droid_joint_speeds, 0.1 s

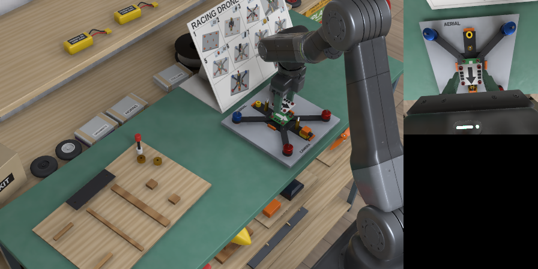R joints 21 44 81 0 54 -24, 534 -252 947, 1 0 -100, 5 -100 0, 53. Torso joints 497. Base. Camera -73 733 2004, 47 -50 -73, -72 -70 1

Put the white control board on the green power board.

[0.02, 0.10, 0.01, 0.02, -0.09, 0.01, 0.61, 0.001, 0.000, 0.000, 0.00]
